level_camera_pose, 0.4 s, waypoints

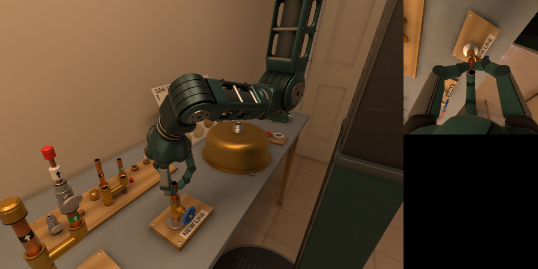R -67 325 379, 2 100 5, 78 2 -62, 9, tips 0 -12 152, 13 8 152, -10 6 152. Base. Camera 467, 0 44 90, 100 -1 0
R483581345502600505578502438009t500500500i500500500m500500500 B500500500

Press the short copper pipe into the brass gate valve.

R483586345503600504578500438010t500520488i474485482m526487482
